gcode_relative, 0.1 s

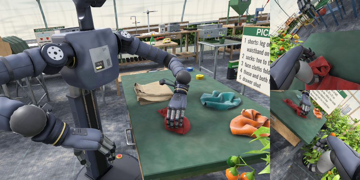R 433 -351 939, 8 12 -99, 55 82 14, 48, tips 15 16 124, 21 79 126, 4 78 125, -13 79 122, -28 81 109. L 475 56 847, 3 -17 -99, -17 97 -17, 54, tips 15 -12 124, 21 -81 125, 4 -81 125, -12 -81 122, -27 -84 110. Base. Camera 794 -590 1317, -58 72 -38, 80 60 -9

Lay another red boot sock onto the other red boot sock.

T2 G91 G1 X-0.4 Y-0.5 Z4.0 A1.8 B0.2 C0.5 S54.2
